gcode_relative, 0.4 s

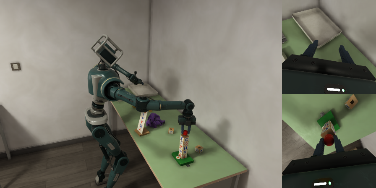R 447 -601 232, 0 0 -100, 93 -36 0, 31. L 523 436 226, 62 53 -57, 66 -76 1, 70. Base. Camera -297 -1579 1013, 35 85 -39, 93 -38 2

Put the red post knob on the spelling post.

T1 G91 G1 X0.2 Y0.9 Z-1.7 A0.2 B0.2 C-26.1 S23.3
